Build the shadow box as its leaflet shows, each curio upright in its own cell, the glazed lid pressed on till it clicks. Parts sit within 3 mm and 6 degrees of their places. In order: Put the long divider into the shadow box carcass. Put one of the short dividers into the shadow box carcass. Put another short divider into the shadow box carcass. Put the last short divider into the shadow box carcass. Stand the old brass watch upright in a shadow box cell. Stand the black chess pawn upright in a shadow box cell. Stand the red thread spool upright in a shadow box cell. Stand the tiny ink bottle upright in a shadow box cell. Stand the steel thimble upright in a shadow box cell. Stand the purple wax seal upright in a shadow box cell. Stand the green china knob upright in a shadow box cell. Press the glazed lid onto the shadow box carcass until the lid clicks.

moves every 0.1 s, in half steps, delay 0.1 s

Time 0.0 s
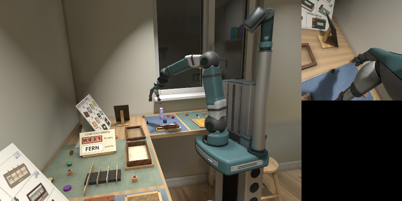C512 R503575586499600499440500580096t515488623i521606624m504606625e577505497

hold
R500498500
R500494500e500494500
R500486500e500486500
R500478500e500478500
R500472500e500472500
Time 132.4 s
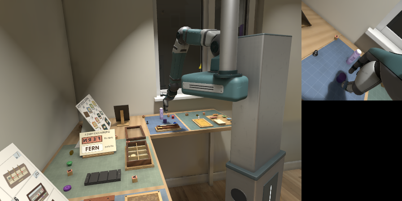C512 R517598596489599497479501598014t515527624i515567625m507543574e549470530

R395516521501488503500
R401520517501488503500
R411522512501490503500
R436522509499492502500
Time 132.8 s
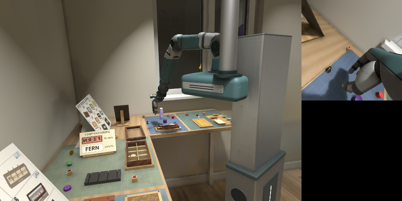C512 R497602600488599496470500595014t515527624i515567625m507543574e540481528

R461520506
R482514502
hold
R500500500502500501500
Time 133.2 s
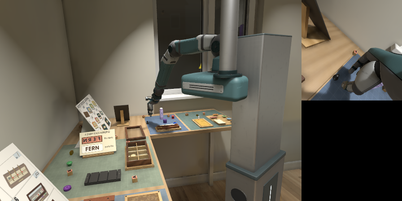C512 R492605601487599495469501595014t515527624i515567625m507543574e538486527

hold
hold
R484516507500498500500
R471534514500496500500
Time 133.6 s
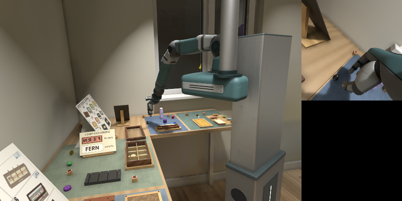C512 R491606601487599496468500595014t515527624i515567625m507543574e538487527

R471550514
R477550510
R487546506
R495538502
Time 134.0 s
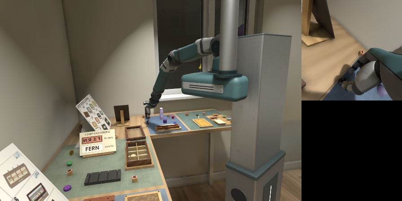C512 R486616604487599495467501594014t515527624i515567625m507543574e537502526

R500524500
hold
hold
hold
Rt500505500i500496500
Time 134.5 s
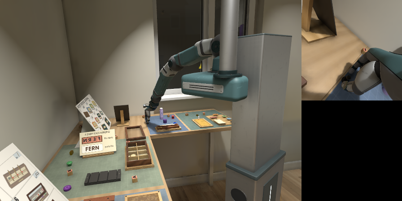C512 R486619604487599495467500594014t515527624i515567625m507543574e537506525

hold
Ri500496500
Rt500504500i500496500
Rt500503500i500496500
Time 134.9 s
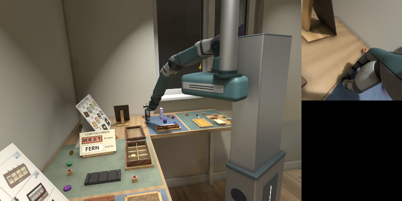C512 R486619604487599495467500594006t515532624i515563625m507543574e537506525

Rt500504500i501496500
Rt500504500i501495500
Rt500504500i501495500
Rt500500499i500499500
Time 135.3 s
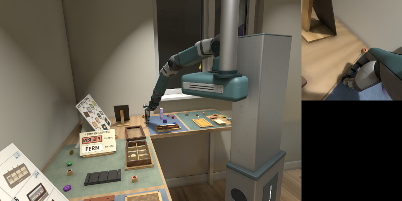C512 R486619604487599495467500594001t515535625i516559626m507543574e537506525

Rt500504498i500496498m500500498
Rm500500497
Rt500506499i500495499
Rm500500497
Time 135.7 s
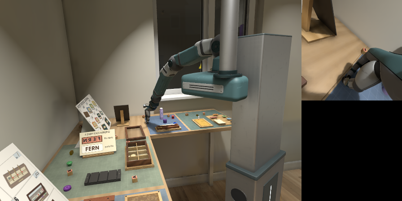C512 R486619604487599495467500594001t515535624i516558625m507544572e537506525

Ri501495499m500500497
Rm500500497
R500490500m500500497
R500472500
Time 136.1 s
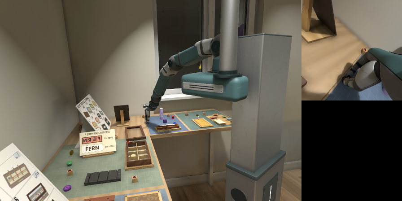C512 R486619604487599495467500594001t515535624i516558626m507544568e537505525

R496456490500498500500
R488448470500494500500
R477452444500492500500
R468462418500488500500
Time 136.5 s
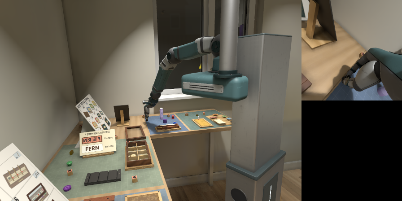C512 R484609598487599495464500593001t515535624i516558626m507544567e534491525

R462472399500484500500
R463476393498484499500
R464482391498484499500
R466486390498484499500
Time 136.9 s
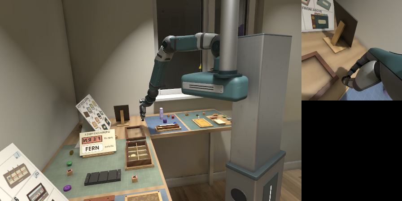C512 R476604577488599494454499589001t515535624i516558626m507544567e527477520

R469488389498482499500
R469488387498482499500
R475490385500482500500
R477492383500482500500
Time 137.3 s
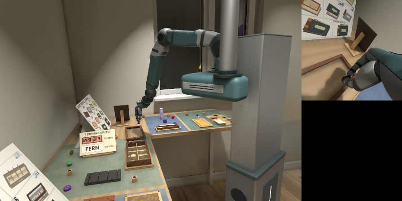C512 R471601554489599493443500582001t515535624i516558626m507544567e521469511

R481492385498480499500
R484494384498480499500
R488496383498480499500
R491498382500480500500
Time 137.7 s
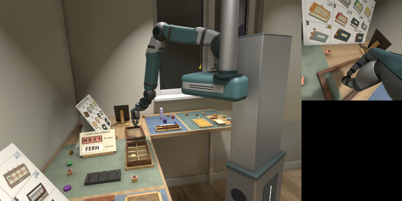C512 R468600530490599491432500573001t515535624i516558626m507544567e514464502

R494500384500480500500t501505498m500501499
R497500383498478499500
R500502382498478499500
R504506381500478500500
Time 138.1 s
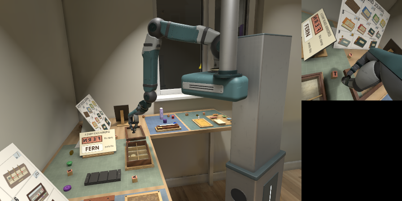C512 R468600507492599490421500562001t515535624i516558626m507545566e508461491

R506512386500478500500
R505518395500478500500
R504524413498482499500
R501528442498488499500
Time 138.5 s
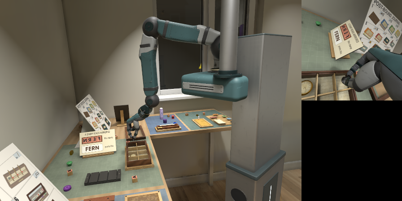C512 R469603486494599489413500549001t515535624i516558626m507545566e502464480

R499524470
R499512487
R500502496500498500500
hold
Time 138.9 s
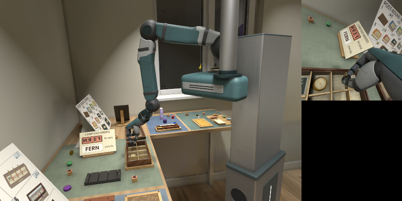C512 R469607482494599488412500547001t515535624i516558626m507545566e501467478

R500500500
R499506497499500502500
R495516491
R494524489499498502500
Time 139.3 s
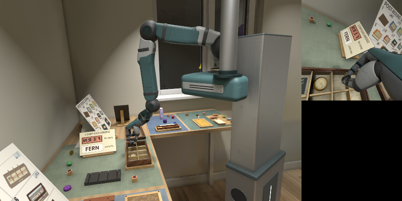C512 R468608481493599488411500546001t515535624i516558626m507545566e500468477

R497532492t502505499
R501534498
R502530501
R502522501
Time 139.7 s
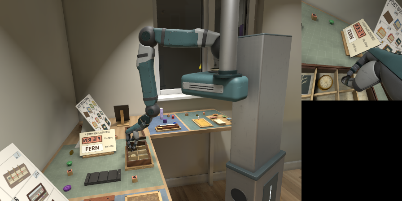C512 R468615480493599488411500546001t516535624i516558626m507545566e498475477

hold
hold
hold
R499500502
hold
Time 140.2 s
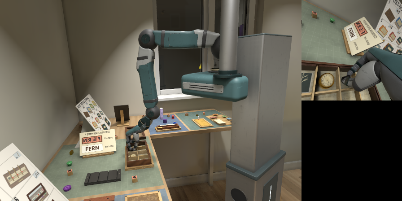C512 R468616480493599488411499546001t517535624i516558626m507545566e498476477

R499500502
Rt500503499i500496498
Rt500501500i500499500
Rt500499500i500501500
Rt500497500i500503500
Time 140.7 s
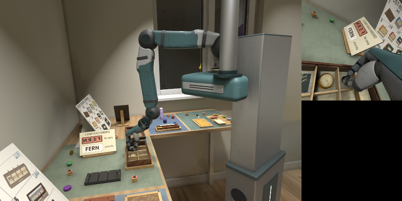C512 R468616481493599488411499546002t516535624i516559626m507545566e498476477

Rt500498500
hold
Ri500502500m500500502
Rt499500500m500499505
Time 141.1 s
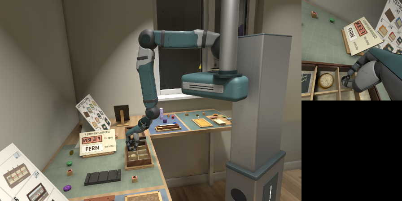C512 R468616481493599488411499546005t516532624i516561625m507545567e498476477

hold
Rm499499505
hold
hold
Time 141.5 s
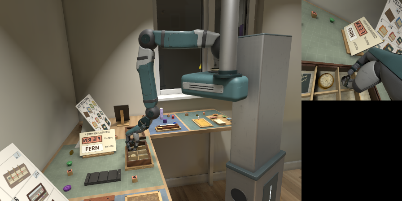C512 R468616481493599488411499546005t515532624i516562625m506543573e498476477

R502480501m500500502
R502460501
R502446505500502500500
R507444514500504500500t500493500i499506500
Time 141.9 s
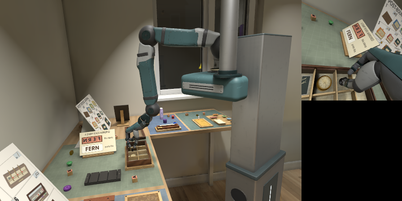C512 R468609481493599488411499546005t515532624i516562625m506543574e500470477

R522446541500512500500t500489500i499510500
R536450568500520500500
R541458592500526500500
R540466600500528500500
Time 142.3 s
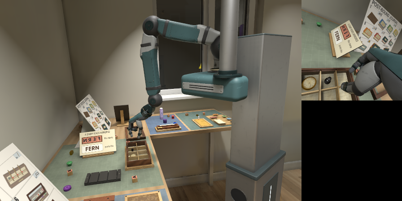C512 R474599493491599489418499557020t515522624i515572625m506543575e506459485

R538474605500530500500
R538480610500530500500
R538484612500530500500
R538486612500528500500
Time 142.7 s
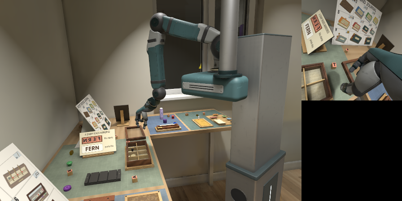C512 R482594515489599490431499573021t515522624i515572625m506543575e515455498

R540488611500528500500
R540492611500526500500
R542496611500526500500
R545498610500524500500
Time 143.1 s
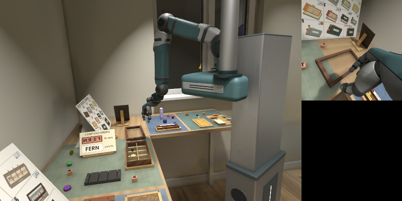C512 R489593537487599492447500585021t515522624i515572625m506543575e525454508

R547498609500524500500
R550500608500524500500
R551502606500522500500
R553504605502522501500
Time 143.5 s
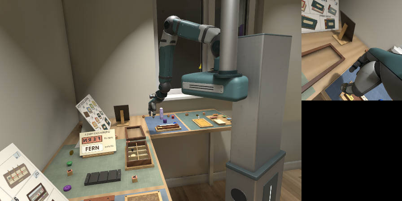C512 R499593559485599493462500592021t515522624i515572625m506543575e534456517

R556504604502522501500
R558504603500522500500
R562508600500520500500
R562510598502520501500
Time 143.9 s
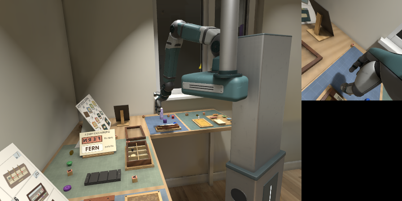C512 R510594580484599496476500597021t515522624i515572625m506543575e543461525

R565510597502520501500
R568510596500518500500
R569514592500518500500
R570516590502518501500
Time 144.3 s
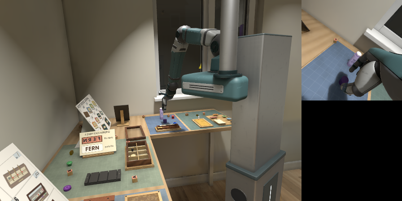C512 R523596599483599498490501599021t515522624i515572625m506543575e552468531

R572518589502518501500
R573520587500516500500
R569522581500514500500
R564526573502512501500
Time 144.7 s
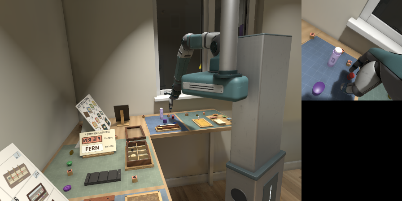C512 R537601617483598499501501600021t515522624i515572625m506543575e561480535

R548526551502510501500
R531524531
R516514515
hold
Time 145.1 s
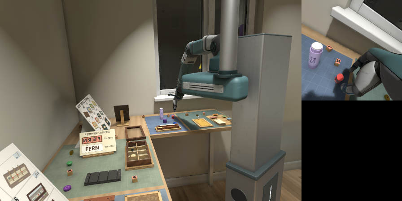C512 R544605625483598500506501600021t515522624i515572625m506543575e565489537

R502500501502500501500
hold
R500500500500500500500
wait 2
R491516512
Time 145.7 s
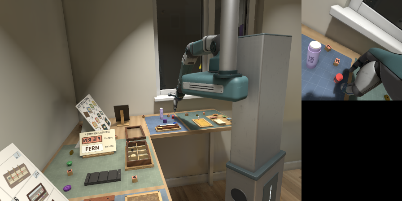C512 R544605625483598501506500600021t515522624i515572625m506543575e565489537

R485534522500498500500
R483548521
R487550516
R493546508
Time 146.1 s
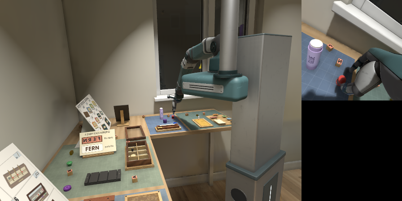C512 R541613629483598500505501600021t515522624i515572625m506543575e564503536

R499538502
R500522500
hold
hold
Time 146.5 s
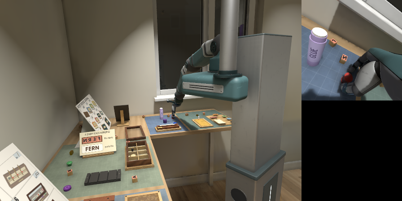C512 R541619629482598501505500600021t515522624i515572625m506543575e564510534

hold
Rt500505500i500495500
hold
Rt500505500i500495500
Rt500504500i500495500
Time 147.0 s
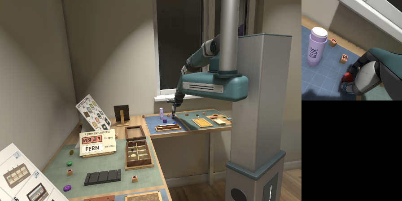C512 R541619629482598501505500600015t515525624i515568625m506543574e564510534

Rt500504500i500495500
Rt500504500i500495500
Rt500499500i500499500
Rt500503499i501495499m500500499
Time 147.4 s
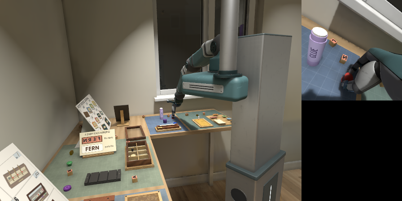C512 R541619629482598501505500600010t515528625i515565626m506543574e564510534

Rt500505498i501494498m500500497
Rt500507499
Rt500506499m500500497
Rm500500497
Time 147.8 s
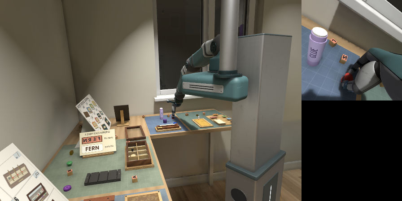C512 R541619629482598501505500600010t515528624i516563625m506543572e564510534

Ri500495499m500500497
Rm500500497
hold
R500490500m500501498
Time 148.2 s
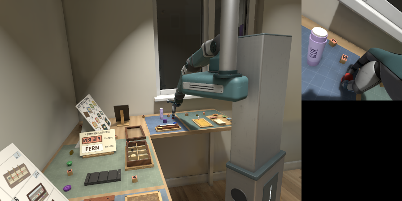C512 R541619629482598501505500600010t515529624i515564625m506543568e564510534

R500472500
R494456493500498500500
R482450476500496500500
R462454455500492500500
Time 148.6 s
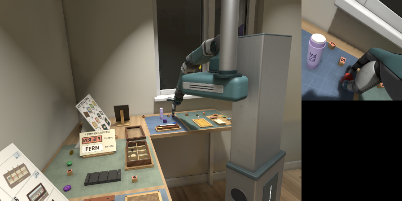C512 R540613628482598501504500600010t515529624i515564625m506544567e563499536

R444462435500488500500
R433470420498486499500
R429476414498484499500
R429480412498484499500
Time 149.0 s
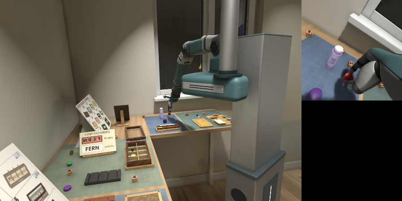C512 R529605614483598500496500600010t515529624i515564625m506544567e556482534

R430482410500484500500
R433484409500484500500
R434486407498484499500
R434486405498482499500
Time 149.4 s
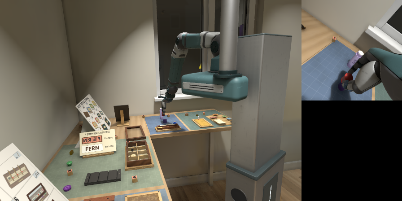C512 R515602596483599498484499599010t515529624i515564625m506544567e547472530

R437488404498482499500
R440490401498482499500
R441490399499482502500
R443490400499480502500
